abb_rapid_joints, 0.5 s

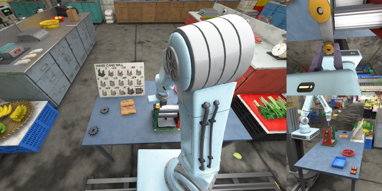R joints -46 17 -37 133 8 40 155, 393 83 248, 0 0 -100, 17 -98 0, 27. Torso joints 595. Base. Head 0 49. Camera 18 185 779, 65 0 -76, 0 -100 0
MoveAbsJ [-45.9,16.9,-37.2,133.0,7.6,40.4,154.6], vmax, fine, tool0;
g_MoveTo 27.1;
Set_torso [594.8];
Set_base [0.0,0.0,0.0];
Set_head [-0.1,49.3];

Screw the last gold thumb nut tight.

MoveAbsJ [-47.4,16.9,-39.0,133.3,8.2,40.6,160.0], vmax, fine, tool0;
g_MoveTo 42.2;
Set_base [-0.1,-0.1,0.0];
